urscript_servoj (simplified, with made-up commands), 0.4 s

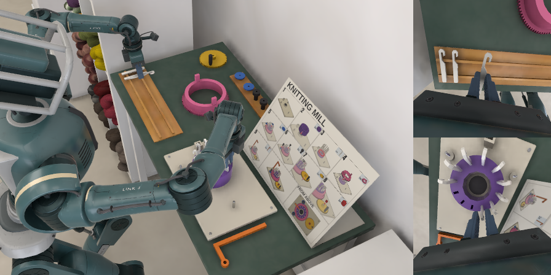R joints 103 23 -106 81 -76 82 -70, 523 -102 109, -1 0 -100, 82 57 0, 14. L joints 100 87 -102 111 -89 83 21, 381 425 79, 7 -5 -100, -5 -100 5, 11. Torso joints 321. Base. Camera 184 -861 1143, 23 63 -74, 94 -34 0
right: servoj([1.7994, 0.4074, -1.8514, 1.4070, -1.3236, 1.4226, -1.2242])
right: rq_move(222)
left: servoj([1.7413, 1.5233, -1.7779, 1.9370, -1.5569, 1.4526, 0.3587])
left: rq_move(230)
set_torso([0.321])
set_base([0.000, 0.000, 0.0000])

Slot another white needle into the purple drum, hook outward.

right: servoj([1.8138, 0.4149, -1.8226, 1.4059, -1.3067, 1.4494, -1.2021])
left: servoj([1.8811, 1.4358, -1.8788, 2.0363, -1.4431, 1.2838, 0.1922])
left: rq_move(255)
